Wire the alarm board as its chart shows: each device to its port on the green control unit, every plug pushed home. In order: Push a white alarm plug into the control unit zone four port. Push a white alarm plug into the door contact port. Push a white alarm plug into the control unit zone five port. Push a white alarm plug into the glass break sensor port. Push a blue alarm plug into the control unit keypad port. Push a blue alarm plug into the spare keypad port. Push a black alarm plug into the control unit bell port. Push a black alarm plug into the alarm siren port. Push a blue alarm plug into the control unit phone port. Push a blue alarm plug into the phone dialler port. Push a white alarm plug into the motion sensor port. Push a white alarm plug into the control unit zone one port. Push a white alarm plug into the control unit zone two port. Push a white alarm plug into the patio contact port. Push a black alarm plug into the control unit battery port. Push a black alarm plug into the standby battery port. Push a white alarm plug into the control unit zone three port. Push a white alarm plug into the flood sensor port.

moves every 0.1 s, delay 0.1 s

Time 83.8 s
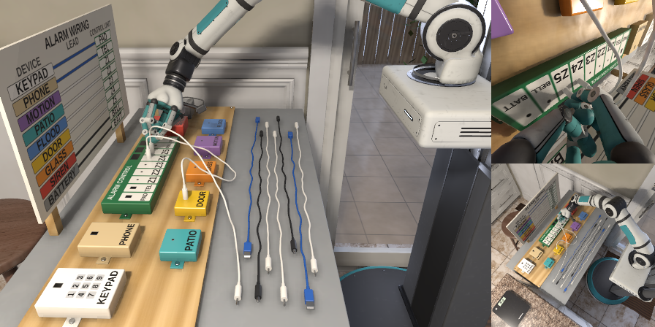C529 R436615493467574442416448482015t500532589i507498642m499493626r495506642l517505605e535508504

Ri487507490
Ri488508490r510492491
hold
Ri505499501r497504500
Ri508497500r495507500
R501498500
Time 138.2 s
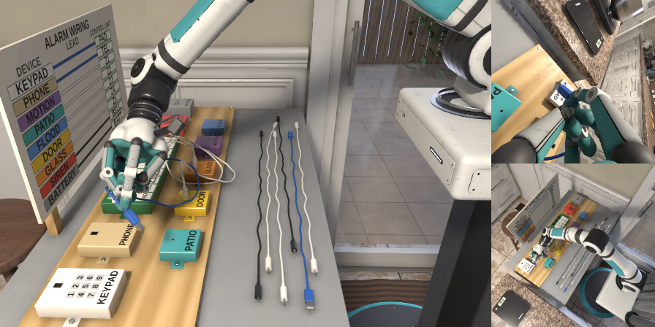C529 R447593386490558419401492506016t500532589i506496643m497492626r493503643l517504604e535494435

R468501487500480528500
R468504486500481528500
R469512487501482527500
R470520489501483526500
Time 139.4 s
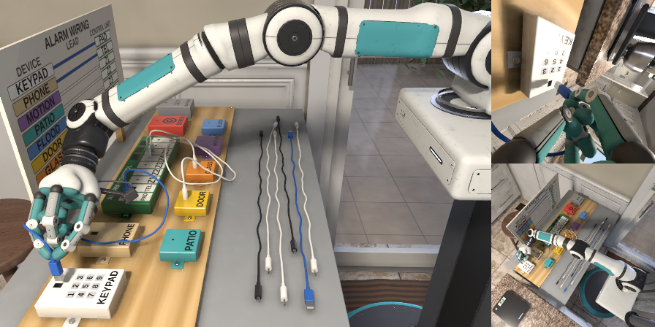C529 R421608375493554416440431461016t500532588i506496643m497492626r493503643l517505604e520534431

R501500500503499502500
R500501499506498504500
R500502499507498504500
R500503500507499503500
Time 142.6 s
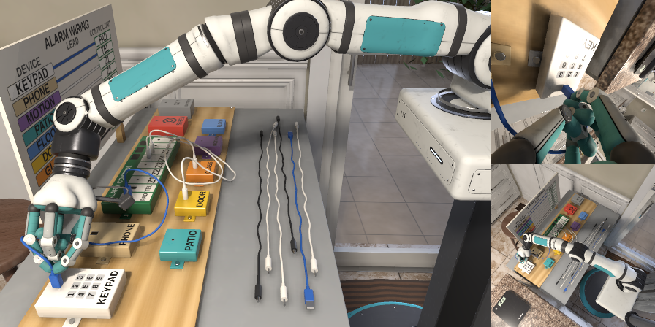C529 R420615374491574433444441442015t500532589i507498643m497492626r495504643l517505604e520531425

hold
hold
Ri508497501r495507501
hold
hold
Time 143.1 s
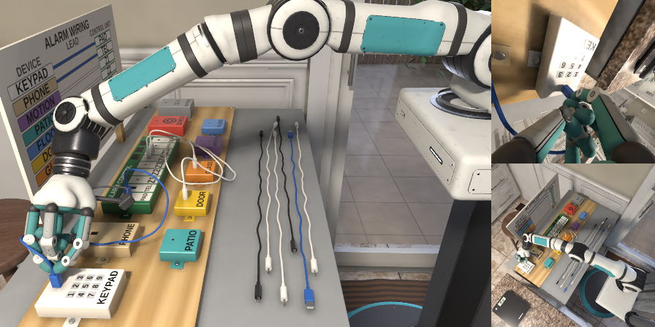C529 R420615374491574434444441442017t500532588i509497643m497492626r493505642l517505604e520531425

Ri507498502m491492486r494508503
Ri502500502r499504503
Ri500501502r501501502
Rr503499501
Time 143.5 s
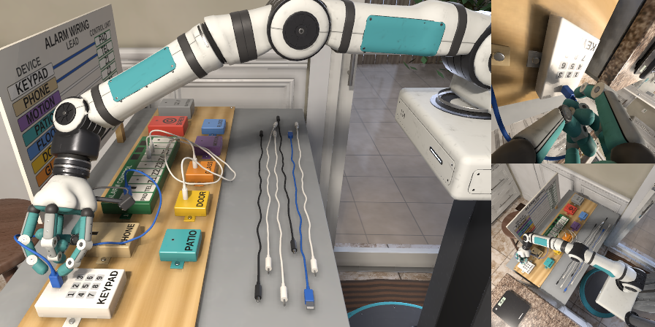C529 R420615374491574434444441442023t500532589i516495645m497491626r488513646l517504604e521531425

Ri498501501
hold
hold
R506490510500502498500
R511481518499505495500
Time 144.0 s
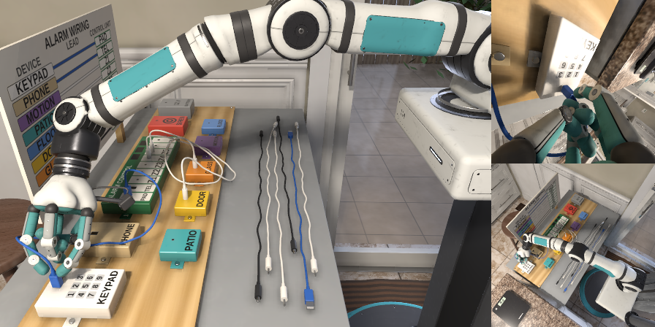C529 R420615374491574434444441442021t500532588i514496647m497491627r491512646l517504604e520531425

R519468517498514488500
R528462510496523480500
R532463505495526477500
R534471504495526476500
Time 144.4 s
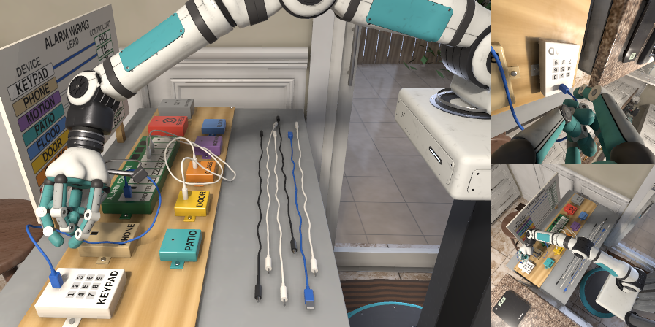C529 R428603380490574433423452458021t500532589i514496647m497491626r491512646l517504604e526511428

R534480504495526475500
R535486504495526475500
R535492504496526475500
R535496504496526475500
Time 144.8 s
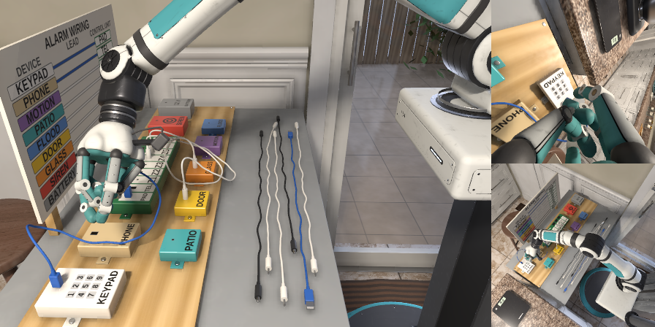C529 R443594382490572432401483497021t500532588i514496647m497491627r491512646l517504604e535493430

R535498504496526476500
R534498504496526476500
R534499504496526476500
R534499504496526476500
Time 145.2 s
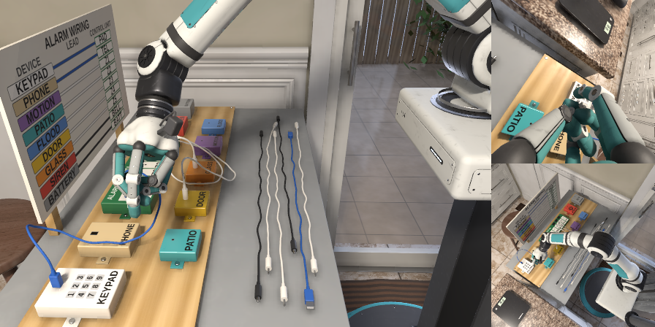C529 R458593383488572432409520537021t500532589i514496647m497491627r491512646l517504604e544483430

R534500504496527476500
R534501504496527476500
R534504504496526476500
R534507504497526476500
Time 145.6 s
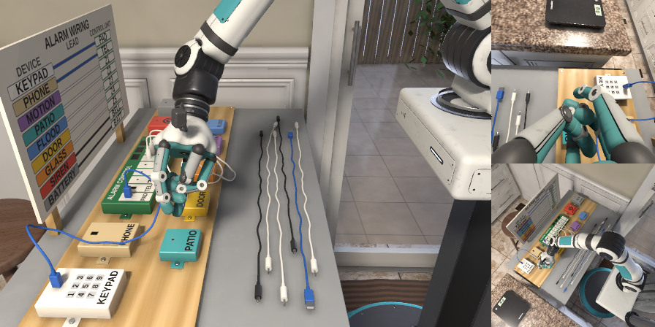C529 R472593385487573433445551566021t500532588i514496647m497491627r491512646l517504604e552475431

R533512503497526475500
R531516503497526475500
R529522504498526475500
R527527503499525475500
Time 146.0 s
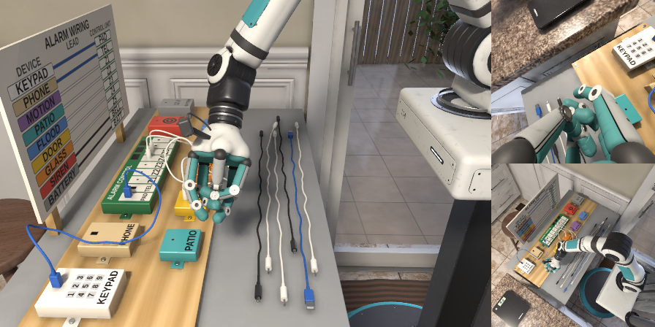C529 R487599386487574434497566575021t500532589i514496647m497491627r491512646l517504604e557472431

R527533503499525474500
R526535503500524475500
R524532503501516481500
R520527503501508488500
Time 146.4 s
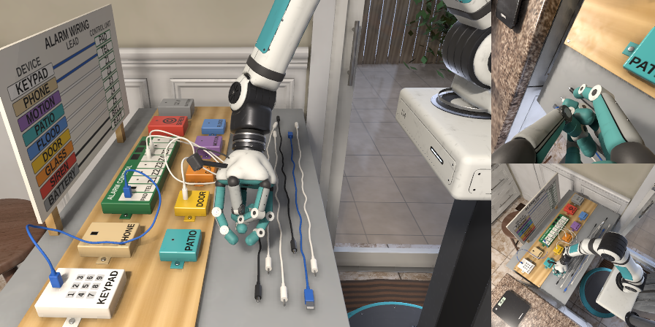C529 R498613387493578437550557565021t500532588i514496647m497491627r491512646l517504604e552475430

R514517502500503493500
R507507501
R502502501
hold
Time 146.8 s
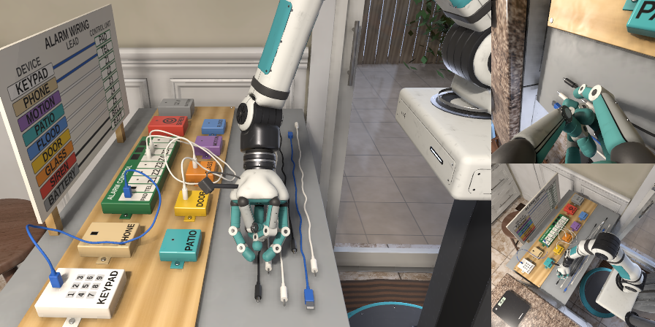C529 R504622387498579438561550561021t500532589i514496647m497491627r491512646l517504604e547479430

R501499501
hold
hold
R500502499
R499505496
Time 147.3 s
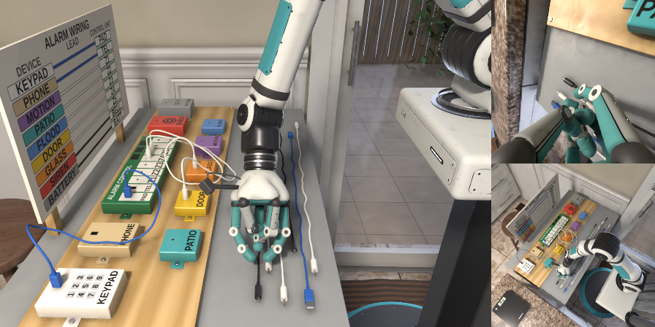C529 R504622387498579438561550562021t500532588i514496647m497491627r491512646l517504604e547480429

R498508493
R498510491500500500500
R499509492
R499507495
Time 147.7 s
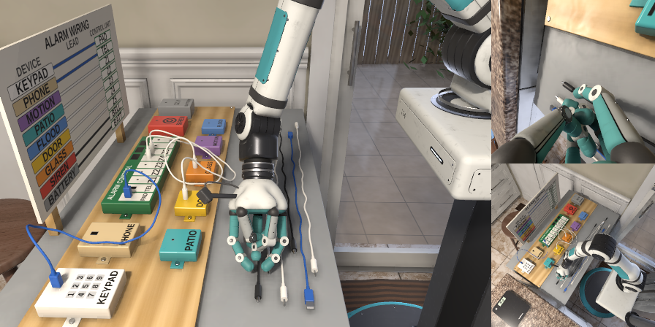C529 R503626384498579438561550562021t500532589i514496647m497491627r491512646l517504604e544483427

R500506497
R501506497
R502505498
R503505500
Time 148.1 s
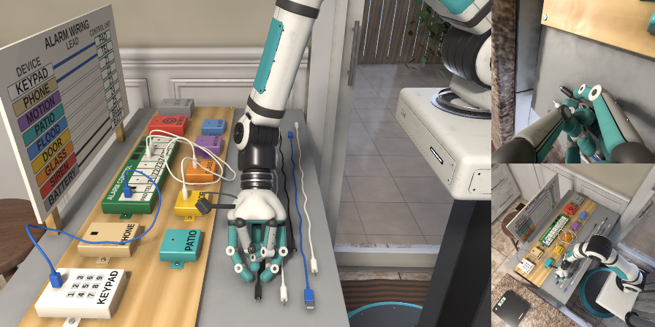C529 R503629382498579438561550562021t500532588i514496647m497491627r491512646l517504604e542486426

hold
Rr501500501
Ri502502501
Ri502503501r502501502
R501500501i491506497r507494498
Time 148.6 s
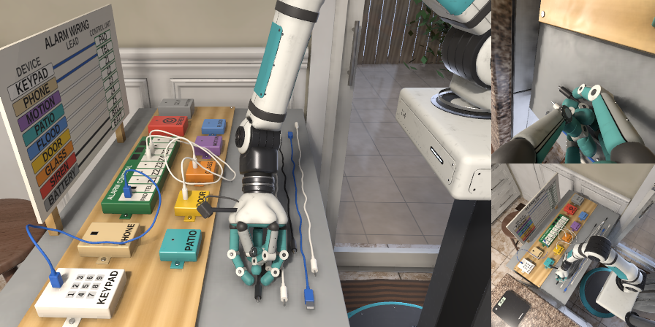C529 R503630382498579438561550562020t500532589i513495646m497491627r492510646l517504604e541486426

Ri484507490r511487490
Ri487505491r509489490
Ri490504491r508491491
Ri492505493r508494493
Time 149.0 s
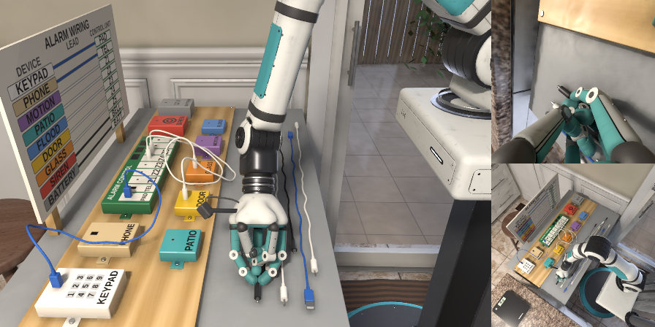C529 R503631382498579438561550562016t500532588i507497644m497491627r494505644l517504604e541486426

hold
Ri492506495r508495495
hold
hold
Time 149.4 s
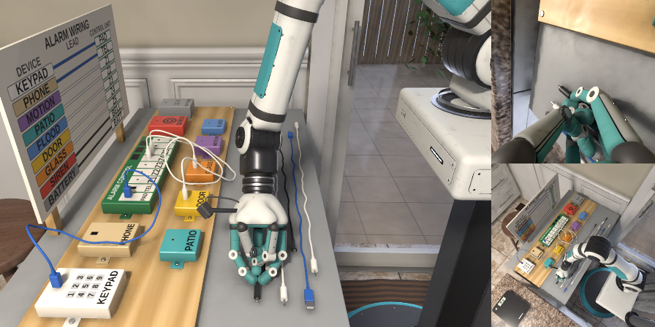C529 R503631382498579438561550562017t500532588i507497643m497491627r494505644l517504604e541486426

hold
Ri485505489r510488489
hold
hold
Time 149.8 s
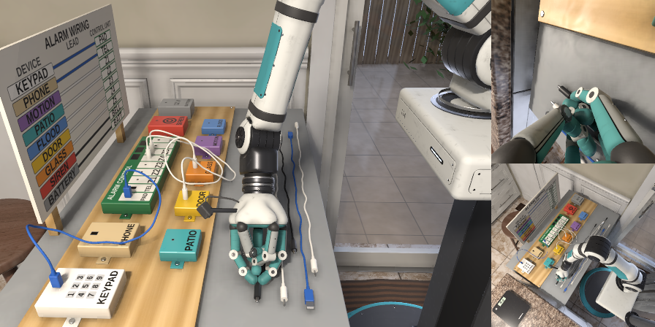C529 R503631382498579438561550562017t500532589i506496643m497491626r494504644l517504604e541486426

Ri487507490
Ri488508491r512491491
hold
hold
hold
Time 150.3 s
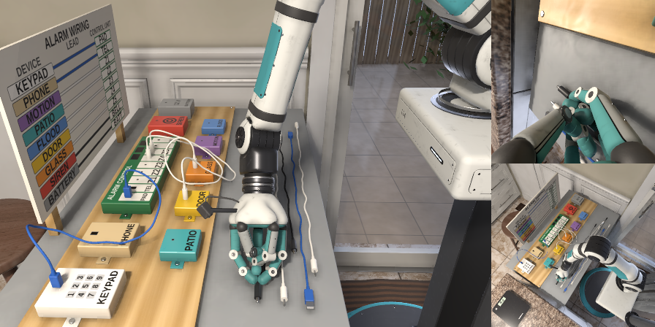C529 R503631382498579438561550562016t500532588i506496643m497491627r493504643l517504604e541486426

hold
R501486505500501502500
R500471511500501505500
R497456520500497512500
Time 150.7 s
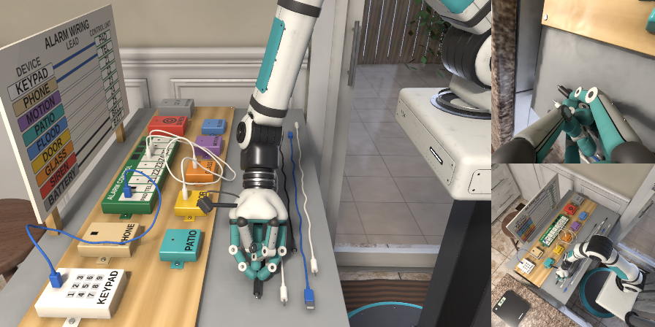C529 R503627383495579438560551561016t500532589i506496643m497491626r494504644l517504604e543484426

R492448528500493519500
R487445532501490524500
R485446533503489527500
R483448534505488528500
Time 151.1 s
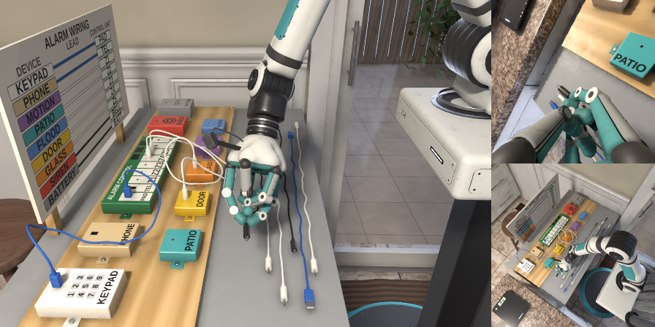C529 R497601397476575438530567568016t500532588i506496643m497491627r494504644l517504604e564467435

R481452537507487529500
R477462543510487528500
R474474550512488527500
R471486554513488525500
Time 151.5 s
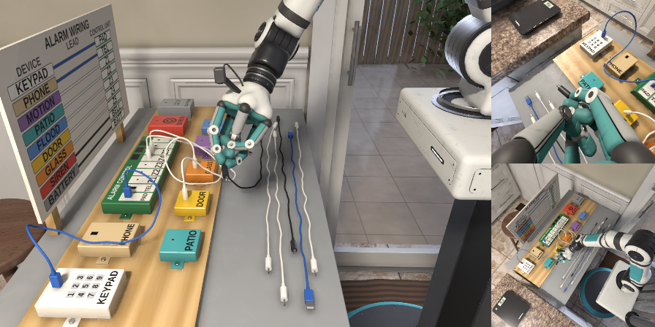C529 R488585413459569441492562578016t500532589i506496643m497491626r494504643l517504604e575462439

R470495556515487524500
R470499557517487523500
R470500557518487523500
R470500557520486523500
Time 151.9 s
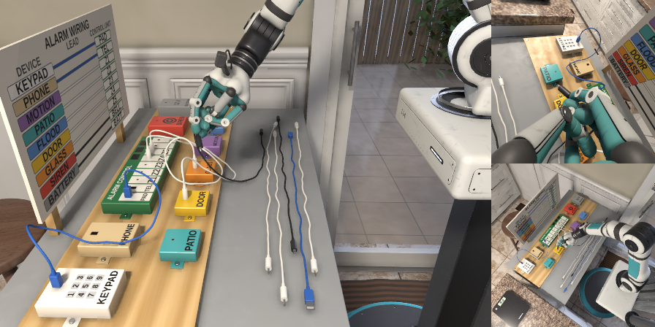C529 R472583441444564448454529584016t500532588i506496643m497491627r494504643l517504604e569466449

R470499557521486523500
R471499556522486523500
R471499556523486522500
R470500556523487521500
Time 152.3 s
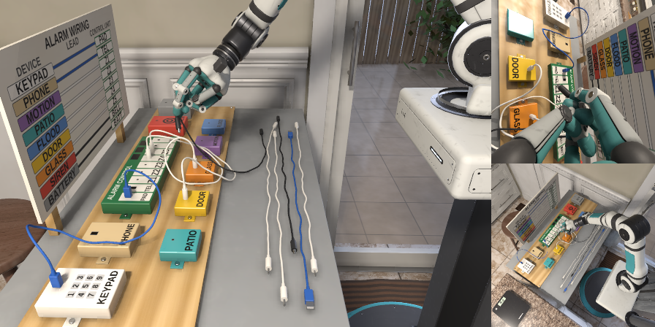C529 R460583463435560453435488575016t500532589i506496643m497491627r494504643l517504604e564471457

R470502556523488520500
R471509554522489518500
R473519551521490516500
R478536541518490513500
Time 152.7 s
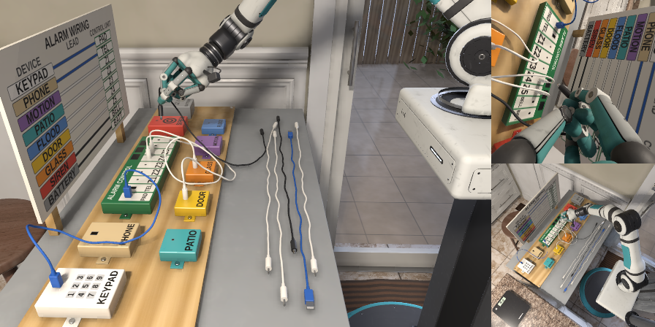C529 R446586488427554459432447551016t500532588i506496643m497491627r494503643l517504604e556482469

R484548529515491509500
R490546518509495505500
R494535510504498502500
R498521505
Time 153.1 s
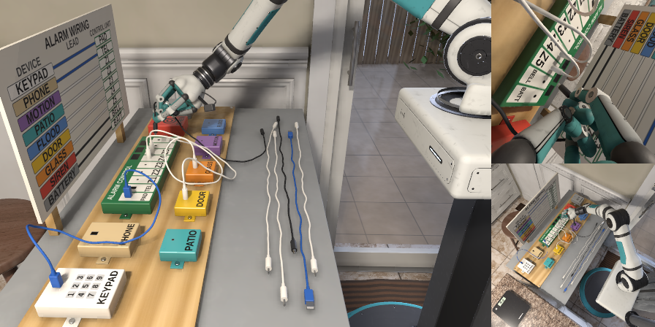C529 R439606501425553460434432532016t500532589i506496643m496491627r494503643l517504604e545503481

R500509501
R500502499
hold
R501499499
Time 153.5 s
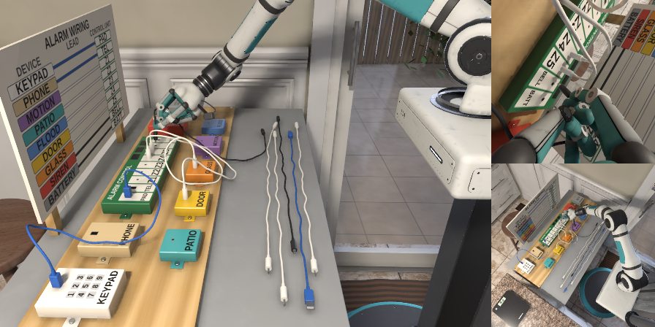C529 R438609501425553461434432532016t500532588i506496643m496491627r494503643l517504604e544505482

hold
hold
hold
hold
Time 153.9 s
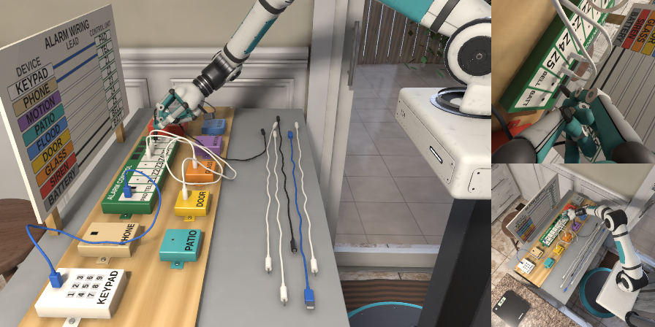C529 R439609501425553461434432532016t500532588i506496643m496491627r494503643l517504604e544505482

R500499498
hold
hold
hold
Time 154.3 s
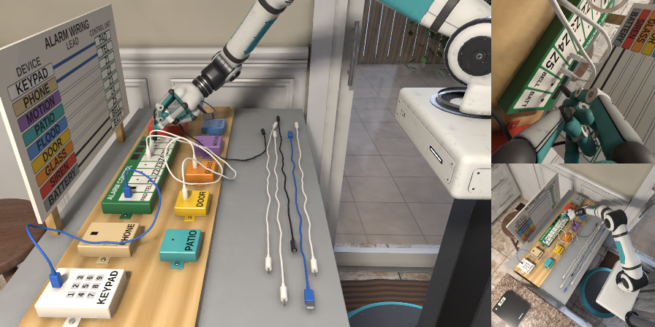C529 R438609501425553461434432532016t500532589i506496643m496491626r494503643l517504604e544505482

R501499499502500498500
R500499498505500496500
R499499498507500493500
R498500498509500492500
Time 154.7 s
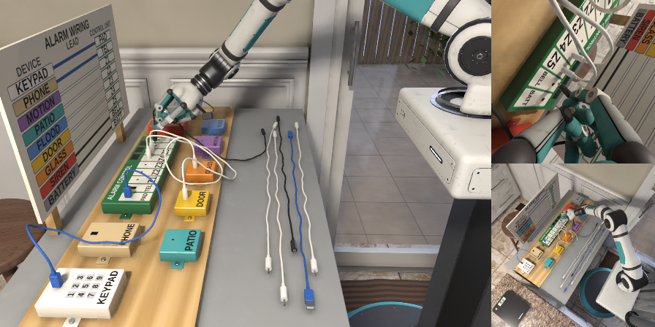C529 R438610500429560464430434528016t500532588i506496643m496491627r494503643l517504604e544503479

R498499499508500493500
R499499498506500495500
R498502500
R498504500
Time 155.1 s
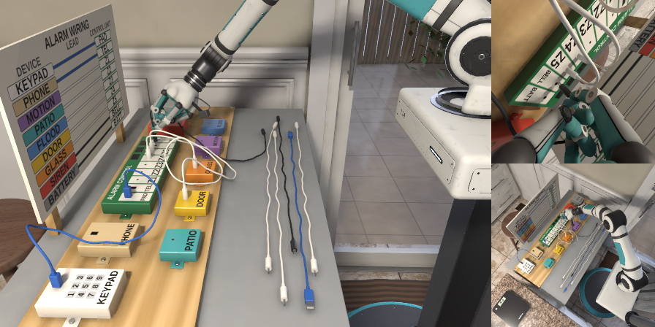C529 R437610500433568470426437522016t500532589i506496643m496491626r494503643l517504604e543501477

R500504500
R502503500501500499500
R502503499502501498500
R502504498502501496500
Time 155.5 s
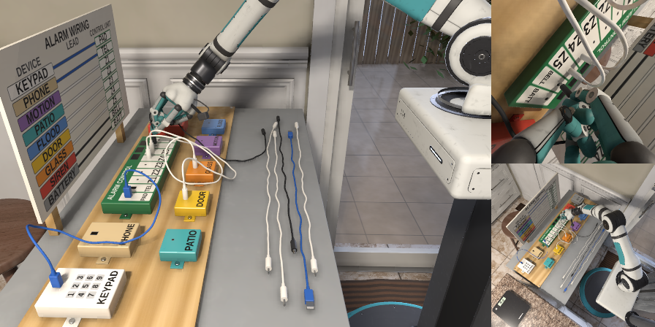C529 R437612501434569471425438522016t500532588i506497644m496491627r495504643l517504604e543502477

R501504498502500495500
R501504499502500495500
R501504499502500497500
hold
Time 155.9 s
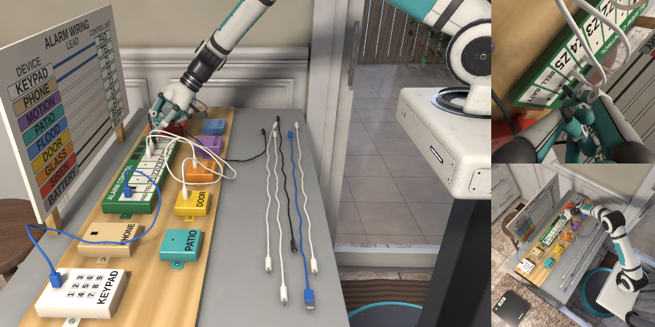C529 R437612501438574473422441520016t500532589i508499644m496491626r496505643l517504604e542501476

hold
hold
hold
hold
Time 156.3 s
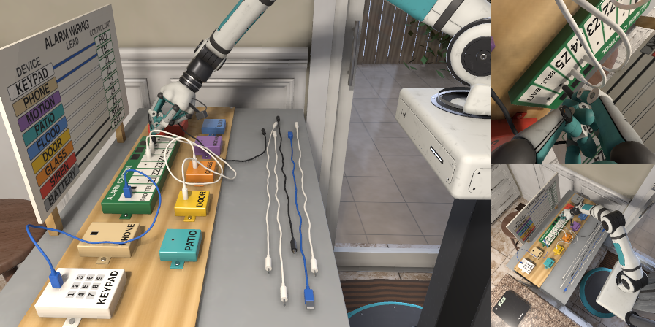C529 R437612501438574474422441520016t500532588i508499644m496491627r496505643l517504604e542501475

R502500499
R502497499500500500500
R502495500498500503500
R501494501496499506500
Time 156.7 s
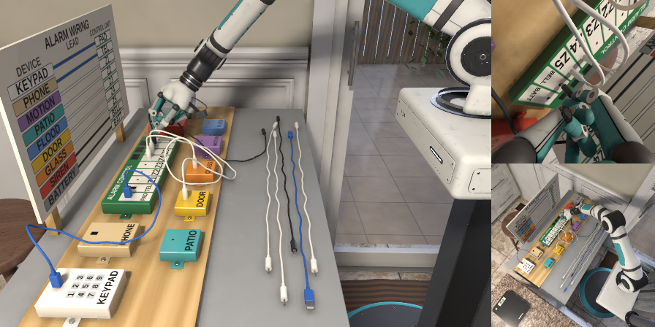C529 R437612500437573473423440521016t500532589i507497644m496491626r495503643l517504604e543501475

R501495502497499505500
R501497501499500503500
R501498499
hold
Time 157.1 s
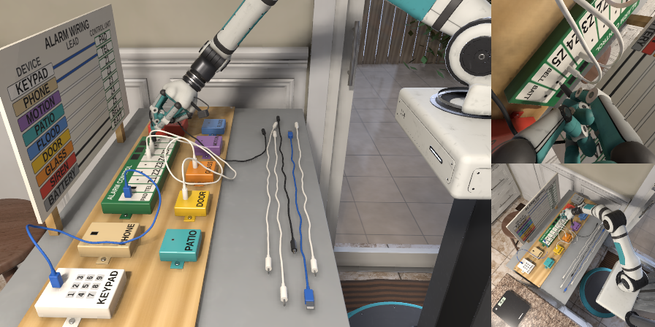C529 R437610501433569471426437522015t500532588i506497644m496491627r495503643l517504604e543501477

hold
hold
R502500500
R503500501
R503501501
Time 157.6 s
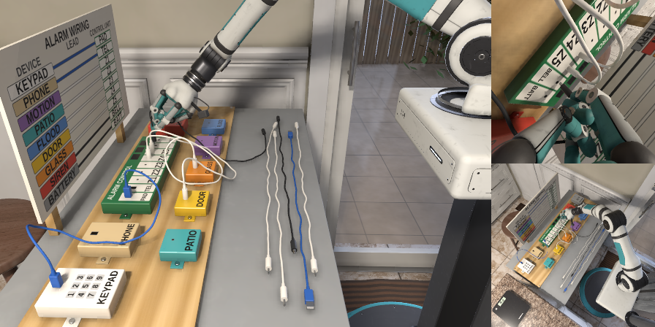C529 R437611501433569471426437522016t500532589i506497644m496491626r495503643l517504604e543501477

R502501500
R501502500
R500502500
R500502499501500499500
